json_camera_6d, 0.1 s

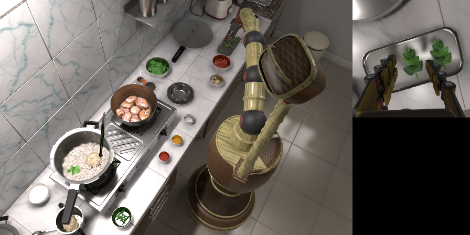R 385 -565 2168, -18 38 91, 72 -58 39, 54. Base. Camera 1618, 4 -52 -85
{"arm": {"position": [0.385, -0.565, 2.168], "rotation": [-0.671, -0.721, 0.173, 0.719, -0.577, 0.388], "gripper": 0.054}, "base": [0.000, 0.000, 0.000]}

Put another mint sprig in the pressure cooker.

{"arm": {"position": [0.382, -0.556, 2.194], "rotation": [-0.663, -0.730, 0.165, 0.726, -0.574, 0.380], "gripper": 0.054}, "base": [0.000, 0.000, 0.000]}
